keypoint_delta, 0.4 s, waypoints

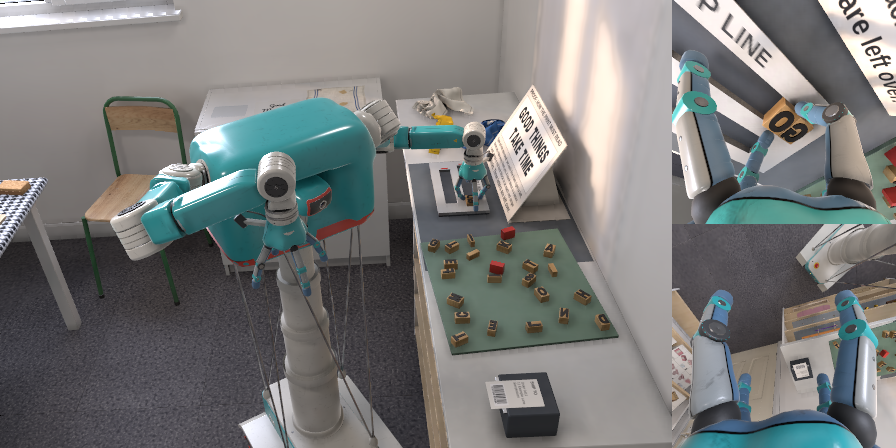R -153 848 1044, 0 100 1, 88 0 48, 126, tips 0 -73 123, 72 0 123, 0 72 123, -72 0 123. L 342 1253 1862, 0 100 -5, 100 0 -2, 38, tips 0 25 124, 90 0 113, 0 -26 124, -89 0 114. Base. Camera 1288, -4 58 81, 100 8 0

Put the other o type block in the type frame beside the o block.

R500500500500500500500500500 L502462473512499501489499502t500506500i504500496m500495500r494500497 B500500500
